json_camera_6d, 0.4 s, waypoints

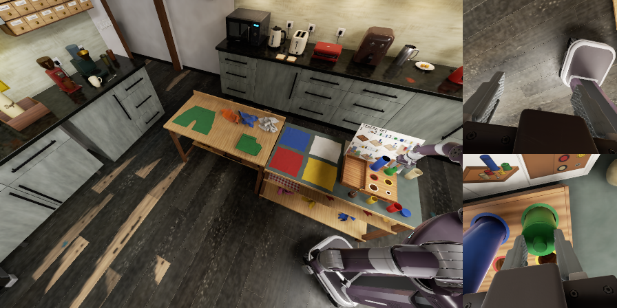R 1239 101 1300, 3 57 82, 89 36 -28, 39. L 379 502 794, 3 57 82, 88 -40 25, 94. Base. Camera 1286, -3 -57 -82
{"right": {"position": [1.239, 0.101, 1.300], "rotation": [0.452, -0.743, 0.494, 0.891, 0.357, -0.280], "gripper": 0.039}, "left": {"position": [0.379, 0.502, 0.794], "rotation": [-0.471, -0.716, 0.515, 0.881, -0.403, 0.247], "gripper": 0.094}, "base": [0.000, 0.000, 0.000]}

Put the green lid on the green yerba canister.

{"right": {"position": [1.238, 0.097, 1.295], "rotation": [0.452, -0.741, 0.496, 0.891, 0.357, -0.279], "gripper": 0.040}, "left": {"position": [0.379, 0.502, 0.794], "rotation": [-0.472, -0.716, 0.515, 0.881, -0.403, 0.246], "gripper": 0.094}, "base": [0.000, 0.000, 0.000]}
